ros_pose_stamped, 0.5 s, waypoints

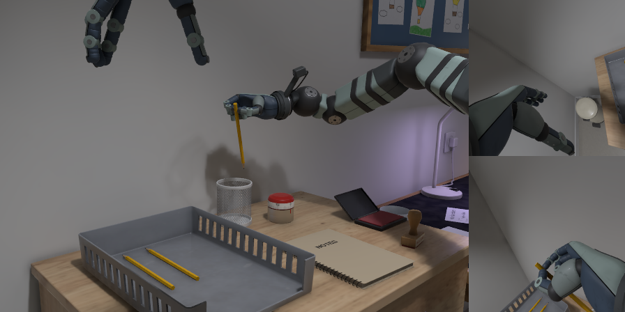R 515 -500 267, 39 90 -21, 92 -37 13, 0, tips 15 30 90, 16 44 92, 5 38 54, -8 36 47. L 561 -2 377, 0 0 -100, -100 0 0, 81, tips 13 10 103, 18 -89 104, 3 -89 105, -11 -90 102. Camera 445 464 372, 7 -98 -20, -100 -7 0
right_pose: {position: {x: 0.5149, y: -0.5003, z: 0.2667}, orientation: {x: -0.622, y: -0.467, z: -0.548, w: 0.308}}
right_gripper: {position: 0.0000}
right_thumb: {thumb_x: 0.0151, thumb_y: 0.0296, thumb_z: 0.0905}
right_index: {index_x: 0.0157, index_y: 0.0442, index_z: 0.0920}
right_middle: {middle_x: 0.0053, middle_y: 0.0378, middle_z: 0.0536}
right_ring: {ring_x: -0.0083, ring_y: 0.0358, ring_z: 0.0475}
left_pose: {position: {x: 0.5609, y: -0.0017, z: 0.3767}, orientation: {x: -0.708, y: 0.706, z: 0.001, w: 0.000}}
left_gripper: {position: 0.0806}
left_thumb: {thumb_x: 0.0126, thumb_y: 0.0103, thumb_z: 0.1033}
left_index: {index_x: 0.0178, index_y: -0.0890, index_z: 0.1043}
left_middle: {middle_x: 0.0034, middle_y: -0.0895, middle_z: 0.1053}
left_ring: {ring_x: -0.0106, ring_y: -0.0901, ring_z: 0.1021}

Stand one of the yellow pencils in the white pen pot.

right_pose: {position: {x: 0.5355, y: -0.4946, z: 0.2543}, orientation: {x: -0.600, y: -0.432, z: -0.580, w: 0.342}}
right_thumb: {thumb_x: 0.0154, thumb_y: 0.0338, thumb_z: 0.0884}
right_index: {index_x: 0.0165, index_y: 0.0394, index_z: 0.0891}
right_middle: {middle_x: 0.0052, middle_y: 0.0374, middle_z: 0.0539}
right_ring: {ring_x: -0.0083, ring_y: 0.0358, ring_z: 0.0474}
